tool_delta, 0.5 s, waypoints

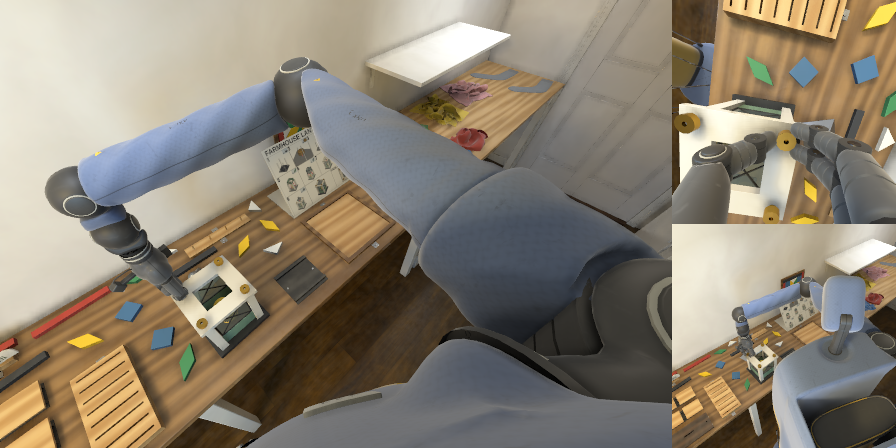R -431 696 343, 1 100 0, -81 1 59, 15, tips 0 -20 176, 15 18 177, -15 18 177. Base. Camera 903, 0 77 64, 100 0 0

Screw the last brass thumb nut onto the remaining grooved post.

R497502499499500396507t500497500i500504500m500504500 B500500500
